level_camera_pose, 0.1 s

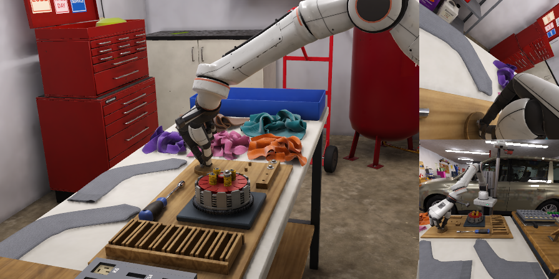R -34 458 1252, 25 95 19, -60 -1 80, 0, tips 21 54 177, 23 77 179, 9 62 104, -14 57 92, -30 55 83. Base. Camera 506, -1 30 95, 100 4 0
R492614563525595519440499580000t500500500i500500500m500500500r500500500l500500500 B500500500

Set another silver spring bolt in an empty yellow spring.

R492614563519597515440499580000t500501500i500499499r500500499l501500499
